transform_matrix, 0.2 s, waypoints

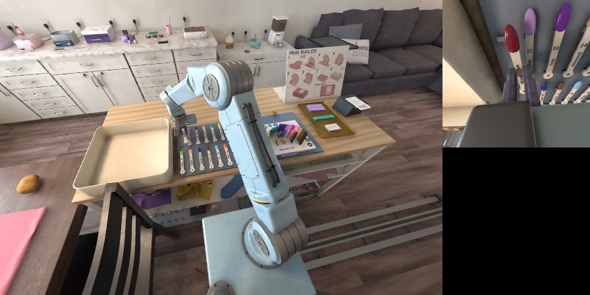R 572 251 64, -1 0 -100, 11 -99 0, 11. Camera 14 170 608, 61 -13 -78, -20 -98 0
matrix: 0.994 0.112 -0.006 0.572 0.112 -0.994 0.001 0.251 -0.006 -0.002 -1.000 0.064; gripper: 0.011

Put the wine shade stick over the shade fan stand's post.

matrix: 0.780 0.625 -0.003 0.522 0.625 -0.780 0.002 0.108 -0.001 -0.003 -1.000 0.104; gripper: 0.000
